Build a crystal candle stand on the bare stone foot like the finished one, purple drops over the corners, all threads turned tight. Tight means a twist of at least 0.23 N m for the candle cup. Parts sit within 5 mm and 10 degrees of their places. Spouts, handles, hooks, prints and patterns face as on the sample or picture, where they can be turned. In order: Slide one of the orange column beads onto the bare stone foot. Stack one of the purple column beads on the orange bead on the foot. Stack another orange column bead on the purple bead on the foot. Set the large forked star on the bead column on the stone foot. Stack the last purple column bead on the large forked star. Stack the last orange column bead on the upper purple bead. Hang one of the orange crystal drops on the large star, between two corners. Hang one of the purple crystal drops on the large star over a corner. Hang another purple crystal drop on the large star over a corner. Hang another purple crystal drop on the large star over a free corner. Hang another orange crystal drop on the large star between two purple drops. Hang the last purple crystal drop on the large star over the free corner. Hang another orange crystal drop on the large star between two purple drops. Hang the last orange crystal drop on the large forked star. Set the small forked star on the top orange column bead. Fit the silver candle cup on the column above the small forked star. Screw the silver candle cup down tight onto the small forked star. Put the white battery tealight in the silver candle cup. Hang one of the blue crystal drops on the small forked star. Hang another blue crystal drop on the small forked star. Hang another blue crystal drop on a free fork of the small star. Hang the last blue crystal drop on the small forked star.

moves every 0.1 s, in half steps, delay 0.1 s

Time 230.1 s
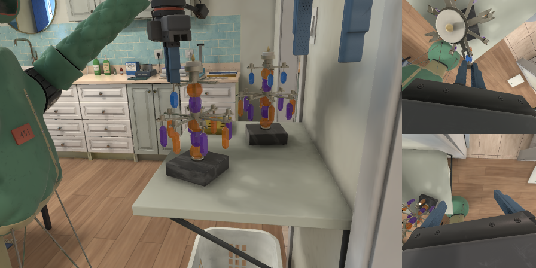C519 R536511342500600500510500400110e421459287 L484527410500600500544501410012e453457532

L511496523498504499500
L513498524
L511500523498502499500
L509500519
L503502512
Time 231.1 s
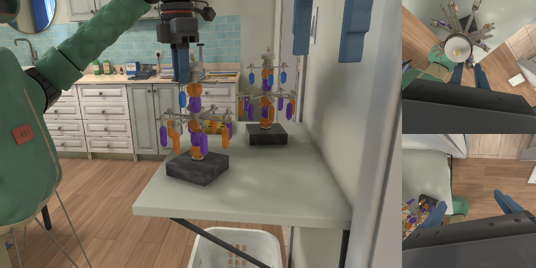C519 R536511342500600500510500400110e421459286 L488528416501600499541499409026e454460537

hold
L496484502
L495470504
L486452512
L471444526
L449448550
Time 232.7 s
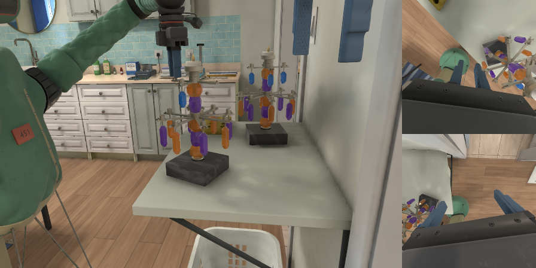C519 R536511342500600500510500400110e421459286 L481532464500600499541499409026e434470579

L522554604e471558568
L523552602e469558564
L522550600e470558559
L521552601e466560557
L519550600e464558553
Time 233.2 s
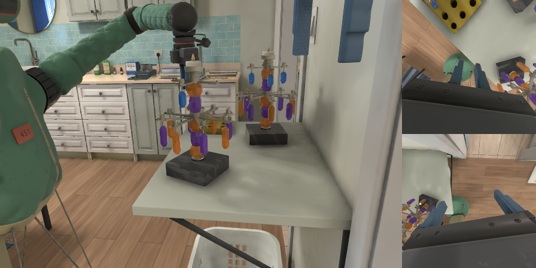C519 R536511342500600500510500400110e421459286 L487548492500600499541499409026e423487601

L522552604e463560552
L521550601e465558546
L522552604e463554542
L521550598
L519544587
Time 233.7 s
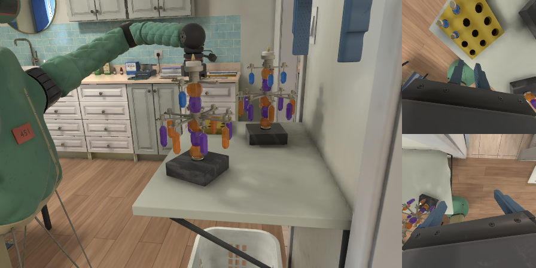C519 R536511342500600500510500400110e421459286 L493562518500600499541499409026e411501614

L515538575
L509522546
L504510525
L502502511
L499500504
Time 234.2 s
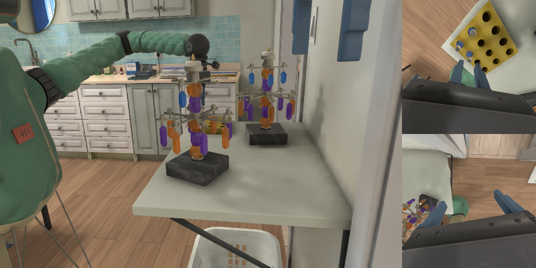C519 R536511342500600500510500400110e421459286 L496568530500600500541499409026e406508618

hold
hold
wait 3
L500496497
hold
hold
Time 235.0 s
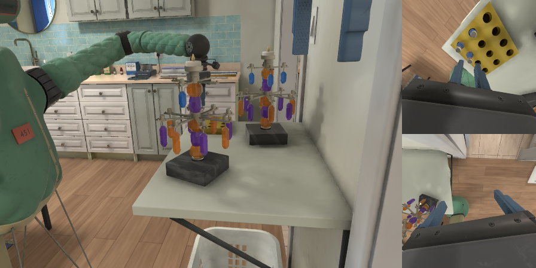C519 R536511342500600500510500400110e421459286 L496568530500600500541500409026e406508618

hold
L500506497502500501500
L501516498
L502524497e517500493
L500524497
L498516499
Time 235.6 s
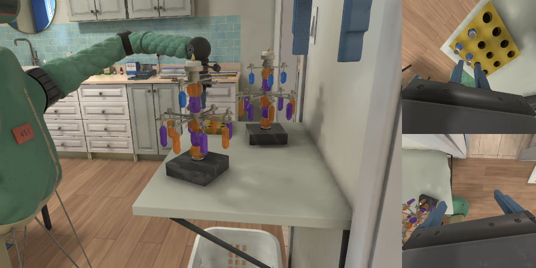C519 R536511342500600500510500400110e421459286 L497572529500600500541501409026e407508618

L497508500
hold
hold
L498498499500500500484
hold
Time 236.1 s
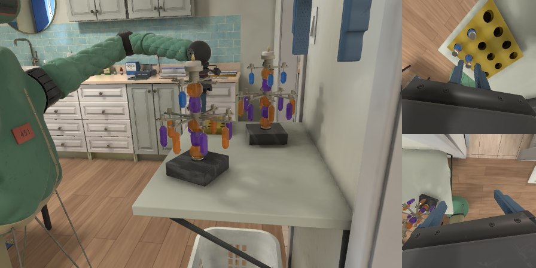C519 R536511342500600500510500400110e421459286 L497574529500600500541501409024e407509618

hold
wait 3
L497486500
L497470500500502500500
L498448499500504500500
L499434494500504500500
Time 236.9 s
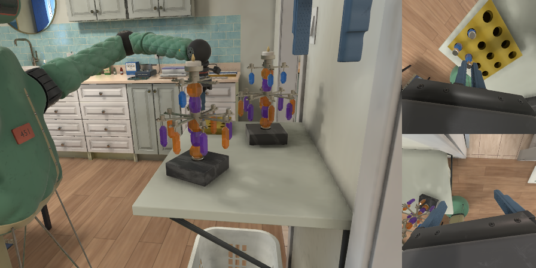C519 R536511342500600500510500400110e421459286 L497572529500600500541501409012e407508618

L503438475500504500500e522468479
L509452450500506500500e542462469
L514456422500508500500e563456454
L517458404500510500500e575456443
L518454392500510500500e581454435
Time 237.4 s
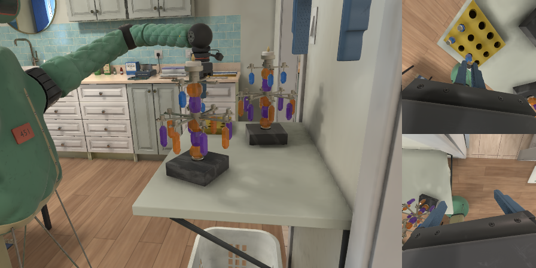C519 R536511342500600500510500400110e421459286 L499557517500600500535500406012e416497609

L518454392500510500500e578454433
L518452392500512500500e580458427
L518452395500512500500e575458423
L517454397498512499500e571462421
L518454395498512499500e569464417
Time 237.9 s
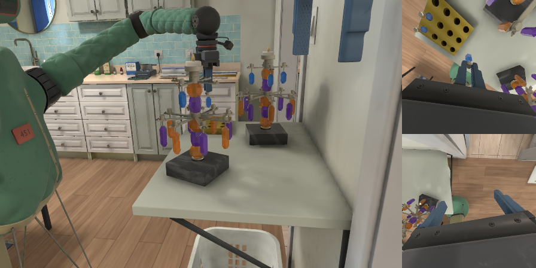C519 R536511342500600500510500400110e421459286 L505546490499600501526501403012e434485591

L518454395500512500500e569468414
L518454395500512500500e566472412
L518454395498512499500e562474409
L517456397498512499500e557476410
L517454394498512499500e557478403
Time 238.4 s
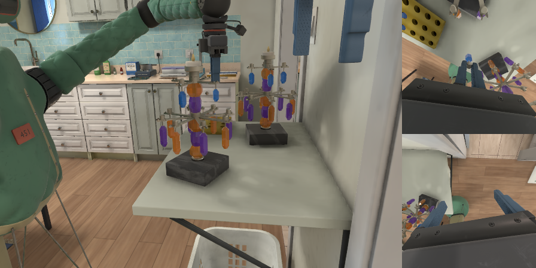C519 R536511342500600500510500400110e421459286 L510535462500600501515501401012e448476569

L513458396500510500500e553482402
L508468395500510500500e551486401
L503474389500512500500e549488397
L496484389498510499500e545494399
L490492390498508499500e542498400
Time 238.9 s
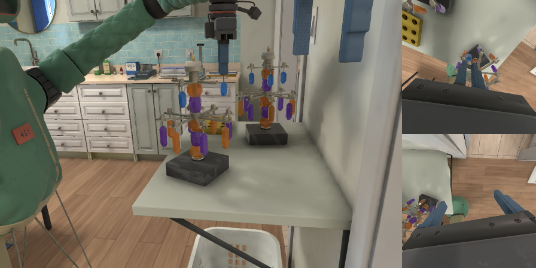C519 R536511342500600500510500400110e421459286 L513526434499600501505501400012e459470545

L489498409498506499500e535502417
L487502432498506499500e528504434
L490502459
L494500481
L496498495
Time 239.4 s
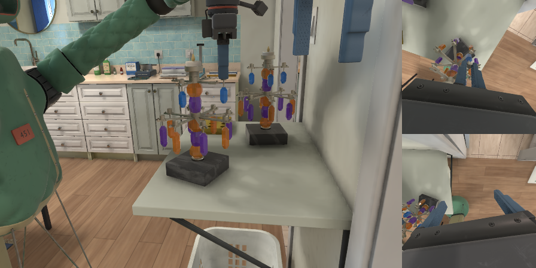C519 R536511342500600500510500400110e421458287 L511527416500600501501501400012e463469533

L497498498
hold
hold
hold
hold
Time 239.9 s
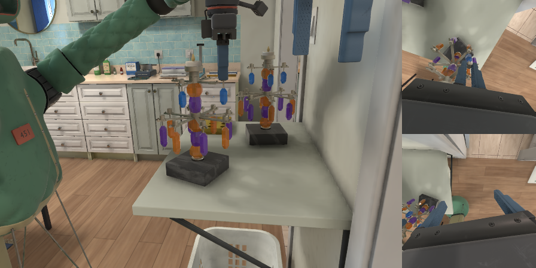C519 R536511342500600500510500400110e421459286 L511527414500600501501501400012e463469532

hold
hold
L497498505
hold
L497496505
hold
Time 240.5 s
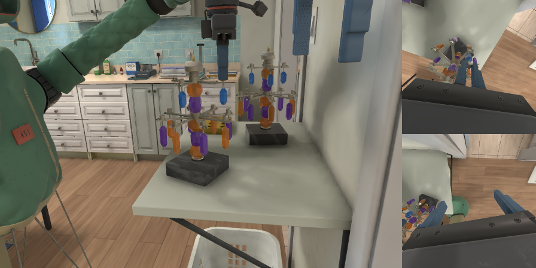C519 R536511342500600500510500400110e421459286 L511527415500600501501501400012e463469532

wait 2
L491496506497500500500
L483496510
L477494515496500499500
L476494517
L478498516
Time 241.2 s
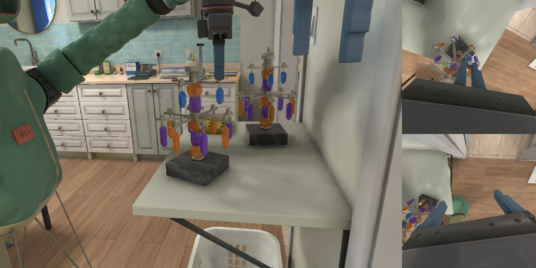C519 R536511342500600500510500400110e421459287 L508527416500600499501499400012e462469535

L481502513
L487504508
L492502504500500500514
L496500502
hold
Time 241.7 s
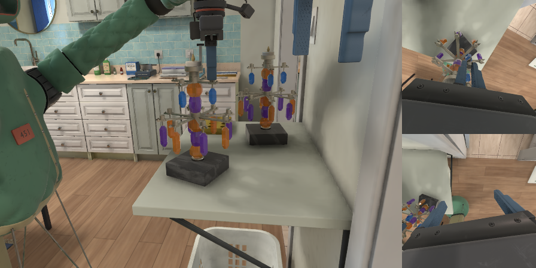C519 R536511342500600500510500400110e421459286 L505528419500600498501498400026e461469539

hold
hold
hold
hold
hold
L499486502
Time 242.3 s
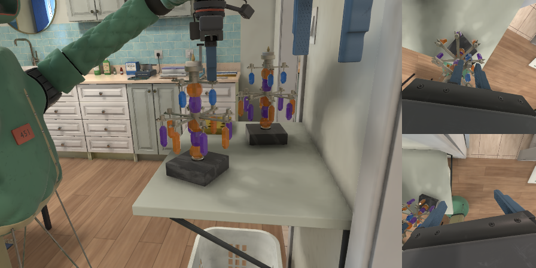C519 R536511342500600500510500400110e421459286 L505528419500600498501498400026e461469539

L499472504
L503462512
L511464525
L525486547
L536512570
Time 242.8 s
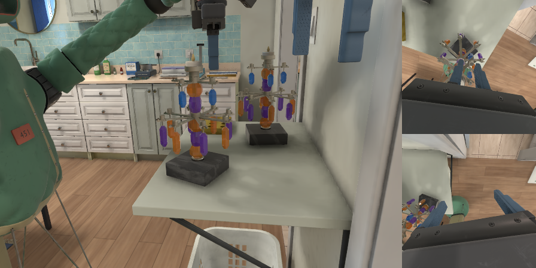C519 R536511342500600500510500400110e421459286 L507521422500600498501498400026e459468540

L531532591
L518538602e490534569
L505538607e481532575
L496538608e477534577
L492540607502500501500
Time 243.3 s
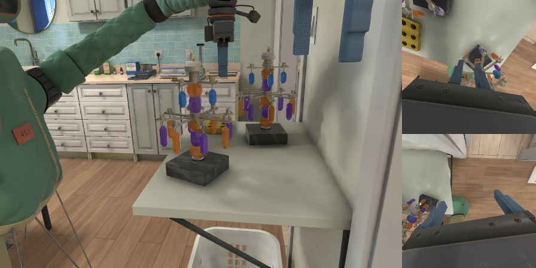C519 R536511342500600500510500400110e421459286 L512531449500600498501498400026e453476562

L495540607
L495542610
L496540608
L494542611e460540572
L495540607501500498500
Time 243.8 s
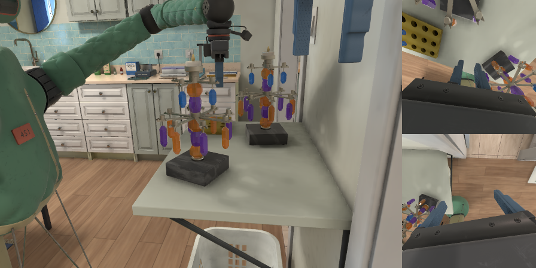C519 R536511342500600500510500400110e421459286 L512543476499600499501499400026e443486583

L493538606
L495540607
L495540610502500501500e455544559
L496540608e456540552
L495540607e454542551
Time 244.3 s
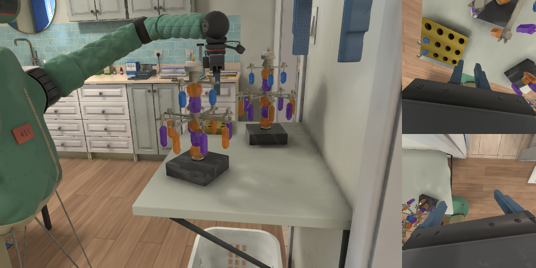C519 R536511342500600500510500400110e421459286 L511554504499600499501499400026e429497601

L495540607e454546551
L495540607e453546548
L495538603e455542542
L495536593e462536532
L496530578503500500500
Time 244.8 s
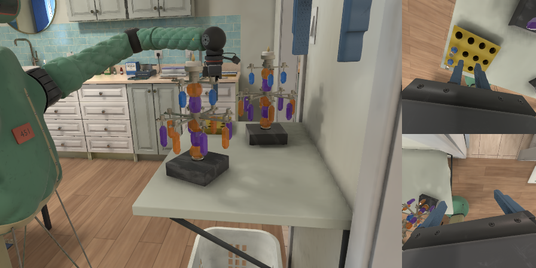C519 R536511342500600500510500400110e421459286 L510563528499600499501499400026e418506612

L497516549
L497506528
L497500510
L498500503
hold
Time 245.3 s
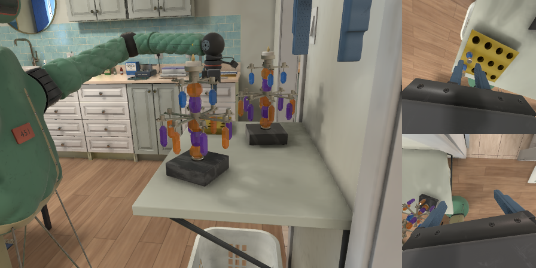C519 R536511342500600500510500400110e421459286 L510567538499600500501500400026e411510616

hold
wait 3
L500496497
hold
hold
hold
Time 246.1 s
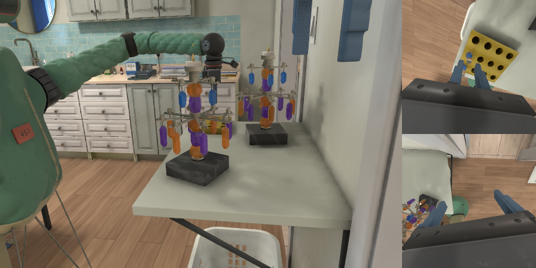C519 R536511342500600500510500400110e421459286 L510567537500600500501500400026e411510616

L498506499
L497514498498500499500
L497524498
L498526499
L498520499
L498508499
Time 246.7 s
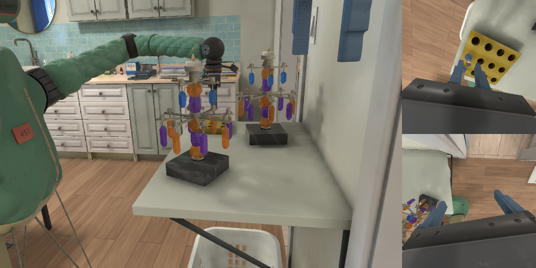C519 R536511342500600500510500400110e421459286 L510573537500600500501500400026e412513617

hold
L497498500500500500483
hold
hold
L498498499
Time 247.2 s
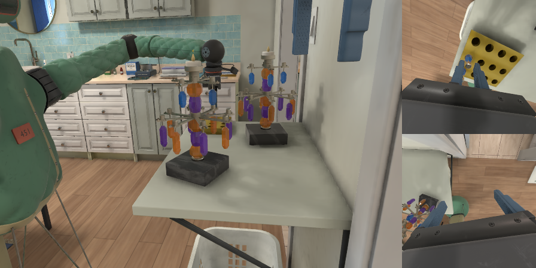C519 R536511342500600500510500400110e421459286 L510573537500600500501500400012e412513617

hold
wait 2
L498484499
L498466499
L498436499500504500500e503474492
L493412495500506500500
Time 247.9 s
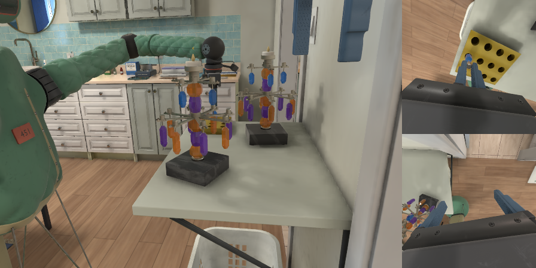C519 R536511342500600500510500400110e421459286 L510568537500600500500500400012e411510616

L484396481500508500500
L470398463500508500500
L456408444500510500500e510462483
L445424429500510500500e512458479
L438432421500510500500e514458478
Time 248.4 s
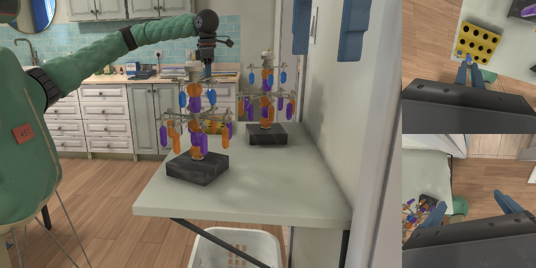C519 R536511342500600500510500400110e421459286 L502544526500600500492500400012e411501614

L436432417500512500500
L437434420500512500500
L437434420499512502500
L438438419499510502500e522454466
L438442411499512502500e525450461
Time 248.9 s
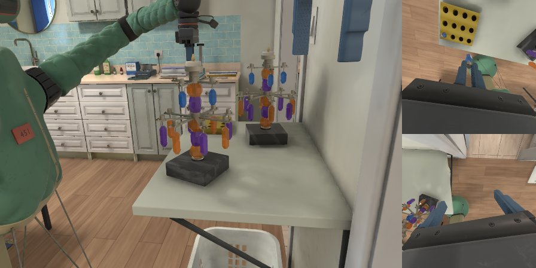C519 R536511342500600500510500400110e421459286 L486528505500600500482500402012e413490607

L442452406500512500500e533450454
L444462403500512500500e541452450
L450474398499512502500e545454444
L455484394499510502500e553458437
L463494390499510502500e558460429
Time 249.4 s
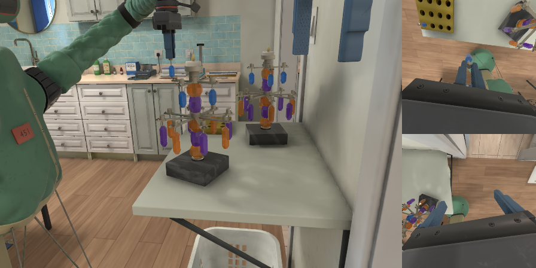C519 R536511342500600500510500400110e421459286 L473519479500600500472500404012e422476594

L470500387498510499500e563460422
L484510388498510499500e569466414
L497514387500510500500e576474407
L514520387499510502500e579482399
L526520395497508500500
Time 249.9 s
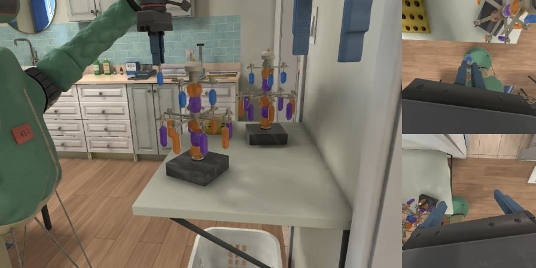C519 R536511342500600500510500400110e421459286 L471522450500600501463500407012e438466571

L533518420498506499500
L534514446498504499500
L526508474
L513502489
L504498498
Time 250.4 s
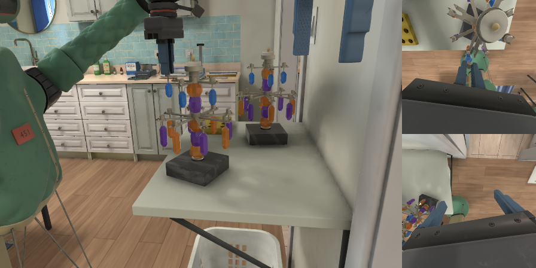C519 R536511342500600500510500400110e421459287 L478526437499600500460500408012e448466559

hold
hold
hold
hold
hold
hold
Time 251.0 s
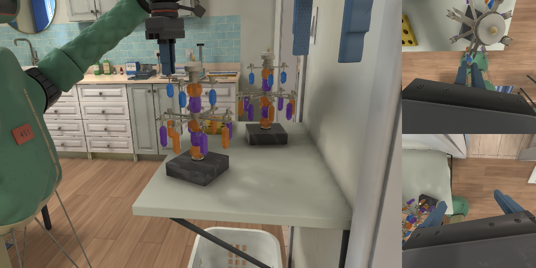C519 R536511342500600500510500400110e421459286 L478526436500600500460500408012e448466559

hold
L498498503
L497498505
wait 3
L505498496
L510500493497500500500
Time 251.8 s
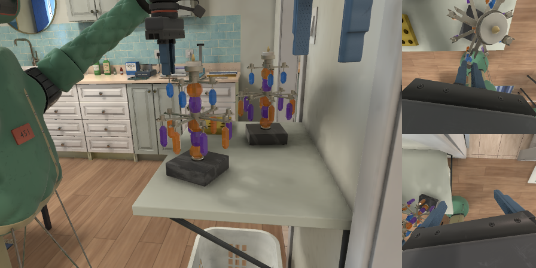C519 R536511342500600500510500400110e421459286 L478526437500600500460500408012e448466559

L515502489
L518502488
L517502490
L514502490
L506502495
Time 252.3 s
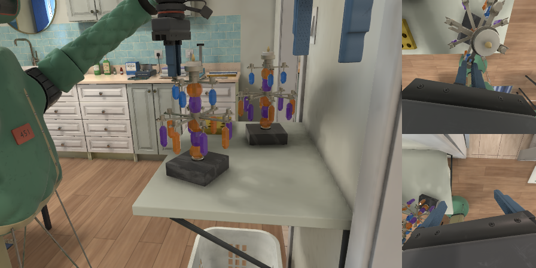C519 R536511342500600500510500400110e421459286 L483527434499600499461498408012e451468556

L501504498498500499514
hold
hold
hold
hold
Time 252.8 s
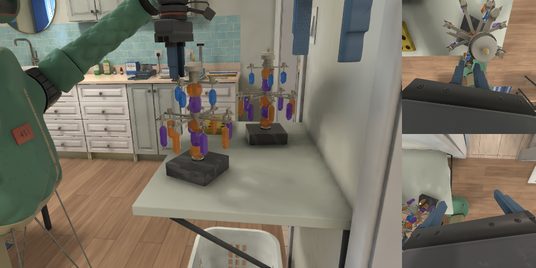C519 R536511342500600500510500400110e421459286 L484528433500600498461498408026e451468556

hold
L496484502
L497472505500502500500e499494494
L500462514500506500500
L502466528500510500500
L506492553500512500500
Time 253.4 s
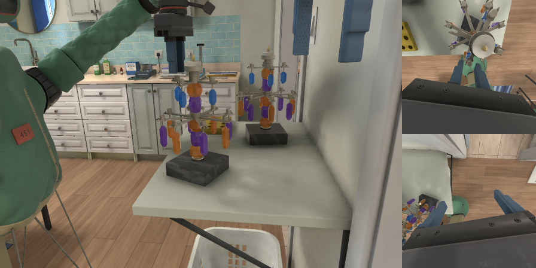C519 R536511342500600500510500400110e421459286 L484523434499600498458498409026e449467558

L507520576500514500500
L510538596500518500500e486552574
L511542601500520500500e480554576
L512544604501520498500e477558577
L510544603501522498500e475562576
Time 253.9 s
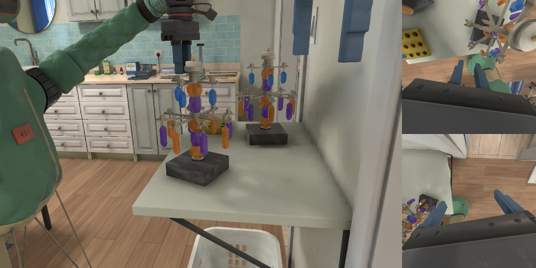C519 R536511342500600500510500400110e421459286 L487529453499600498446498416026e445476573

L513544605501524498500e471564575
L512546607500524500500e466564574
L513544605500524500500e464562568
L512544604501524498500
L513546605503524500500
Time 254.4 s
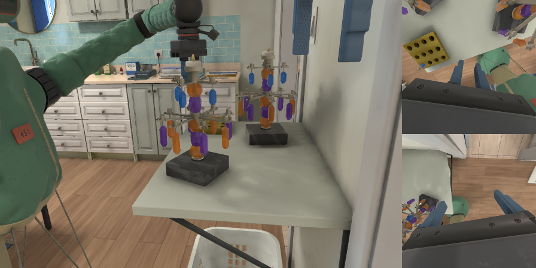C519 R536511342500600500510500400110e421459286 L491542482500600498428499430026e432494597

L512544604503524500500
L512544607501524498500e450556556
L512544607501522498500e448552552
L512544604500522500500e450550546
L513546603500520500500e454552541
